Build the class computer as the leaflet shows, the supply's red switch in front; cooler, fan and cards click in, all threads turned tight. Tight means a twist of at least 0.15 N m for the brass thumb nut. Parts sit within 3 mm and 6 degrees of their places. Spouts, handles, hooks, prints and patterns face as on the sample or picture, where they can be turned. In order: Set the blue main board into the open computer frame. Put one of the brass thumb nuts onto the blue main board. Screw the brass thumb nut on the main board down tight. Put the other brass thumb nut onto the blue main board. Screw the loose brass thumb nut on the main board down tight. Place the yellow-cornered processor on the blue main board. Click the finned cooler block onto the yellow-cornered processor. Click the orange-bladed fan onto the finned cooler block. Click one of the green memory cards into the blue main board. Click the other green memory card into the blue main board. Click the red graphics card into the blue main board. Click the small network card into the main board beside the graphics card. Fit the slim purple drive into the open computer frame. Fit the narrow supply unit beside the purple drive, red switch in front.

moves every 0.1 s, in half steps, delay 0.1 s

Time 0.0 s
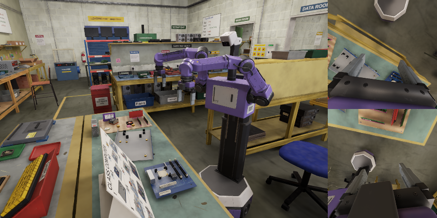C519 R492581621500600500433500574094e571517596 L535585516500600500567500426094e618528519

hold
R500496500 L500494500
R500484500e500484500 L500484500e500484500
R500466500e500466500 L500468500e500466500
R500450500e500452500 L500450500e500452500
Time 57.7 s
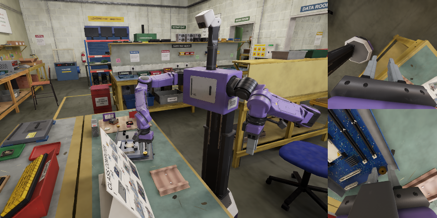C519 R474643466500600500598500481030e469560545 L593607414500600500438500422033e666580445

hold
hold
R500502500
hold
R501504501
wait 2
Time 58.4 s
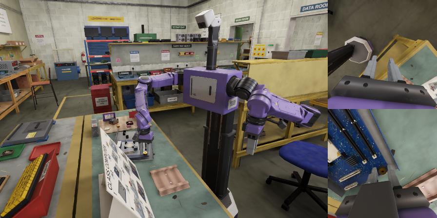C519 R474643466500600500598500481030e469560545 L593607414500600500438500422033e666580445

hold
R499498501500546500488
R500498500500590500500e503482494
R500498500500622500500
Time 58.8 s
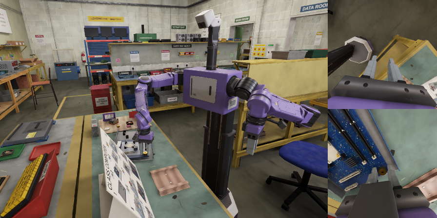C519 R474644466500600500597500474030e469560545 L593607414500600500438500422033e666580445

R500500500500630500500e505480493
R499500501500632500500
R499500501500632500500
R499500501500630500500e508474488
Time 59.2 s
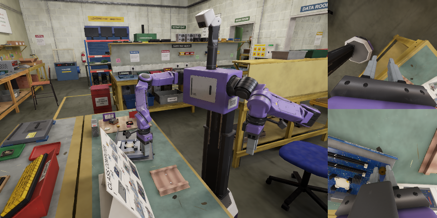C519 R474643466500600500550500413021e469556543 L593607414500600500438500422033e666580446

R499500501500630500495
R499500501500630500500
R499500501500632500500e514472482
R499500501500632500500
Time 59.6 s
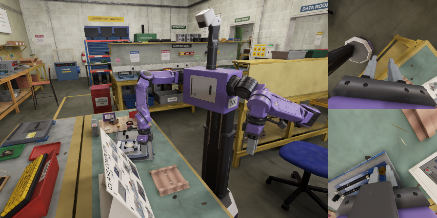C519 R474644466500600500470500404021e471550541 L593607414500600500437500422033e666580446

R499500501500632500500e515474484
R500500503500630500500
R500500503500630500500e516474485
R500500503501630499500
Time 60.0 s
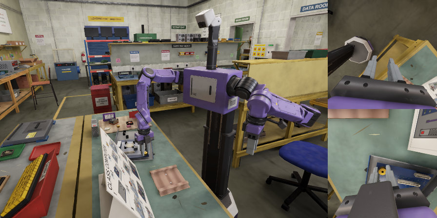C519 R474644466500600499410500457021e474545538 L593607414500600500438500422033e666580446

R500500503501624499500
R500500503501586499500
R500500503501542499500
hold
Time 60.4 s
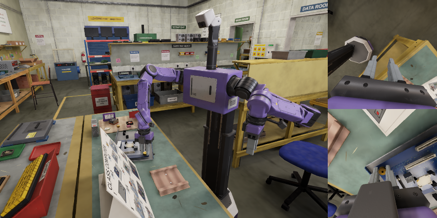C519 R474644466500600500404500529021e478541535 L593607414500600500438500422033e666580446

hold
hold
R500500503500526500500
R500500503500550500500
